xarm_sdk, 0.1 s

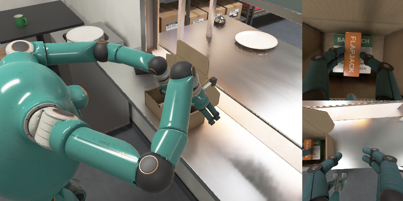R 503 -344 1096, 49 -1 -87, -1 -100 0, 49, tips 0 -35 145, 12 31 147, -12 31 147. L 548 -104 962, 38 -1 -93, -1 -100 1, 35, tips 0 25 145, 12 -26 146, -12 -26 146. Base. Camera -38 -872 1737, 41 67 -62, 85 -52 -1
right.set_servo_cartesian([503.1, -344.1, 1096.1, 179.9, -29.5, -0.8])
right.set_gripper_position(331)
right.move_thumb(0.0, -34.9, 145.4)
right.move_index(11.5, 31.4, 146.6)
right.move_middle(-11.5, 31.4, 146.6)
left.set_servo_cartesian([548.2, -104.5, 962.3, 179.7, -22.2, -0.5])
left.set_gripper_position(233)
left.move_thumb(0.0, 25.4, 145.3)
left.move_index(11.5, -26.2, 146.4)
left.move_middle(-11.5, -26.4, 146.3)
base.move(0.0, 0.0, 0.0)

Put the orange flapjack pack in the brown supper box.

right.set_servo_cartesian([503.1, -344.1, 1096.2, 179.9, -29.5, -0.8])
right.set_gripper_position(273)
right.move_thumb(0.0, -31.2, 144.9)
right.move_index(11.5, 29.2, 146.0)
right.move_middle(-11.5, 29.3, 146.0)
left.set_servo_cartesian([548.2, -104.4, 962.6, 179.7, -22.2, -0.5])
left.set_gripper_position(146)
left.move_thumb(0.0, 25.5, 145.3)
left.move_index(11.5, -26.7, 146.4)
left.move_middle(-11.5, -27.0, 146.3)
base.move(0.0, -0.1, 0.0)
